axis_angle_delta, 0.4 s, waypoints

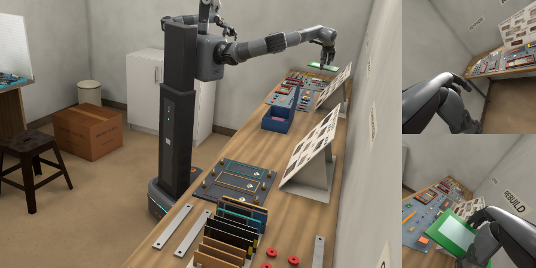R 552 -505 1136, 10 2 -99, 96 28 10, 76, tips 16 0 123, 28 92 125, 6 93 125, -13 42 58. L 613 331 1127, 17 -6 -98, -92 34 -18, 45, tips 17 -4 123, 27 -88 125, 6 -44 75, -13 -40 67. Base. Camera -1275 -1516 1574, 61 67 -43, 76 -64 7

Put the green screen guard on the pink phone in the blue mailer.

right position: -0.1 -0.1 0.1; gripper: 6.0; thumb: 0.1 0.8 0.1; index: 0.0 -0.6 0.1; middle: 0.0 -0.2 0.0; ring: 0.0 0.0 0.0
left position: 0.1 -0.1 0.1; rotation: 0.63 -0.74 0.23 0.1; gripper: 4.5; thumb: 0.0 0.0 0.0; index: 0.0 0.0 0.0; middle: 0.0 0.0 0.0; ring: 0.0 0.0 0.0
base: 0.0 0.0 -13.1
